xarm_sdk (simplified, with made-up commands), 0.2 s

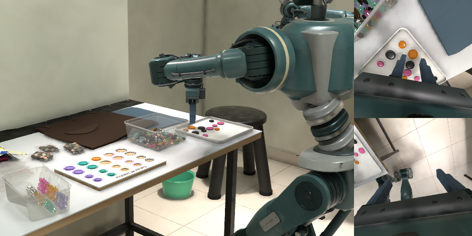R 352 -298 221, 0 0 -100, -5 -100 0, 110. L 489 56 44, 0 -1 -100, 70 -71 0, 35. Base. Camera -876 1332 602, 72 -63 -29, -66 -75 1
right.set_servo_cartesian([352.0, -298.1, 221.3, -179.8, 0.0, -2.8])
right.set_gripper_position(850)
left.set_servo_cartesian([488.5, 56.0, 43.6, 179.8, 0.4, 44.4])
left.set_gripper_position(267)
base.move(0.0, 0.0, 0.0)

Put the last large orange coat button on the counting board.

left.set_servo_cartesian([489.2, 56.7, 28.6, 179.8, 0.3, 44.4])
base.move(-0.2, 0.0, 0.0)
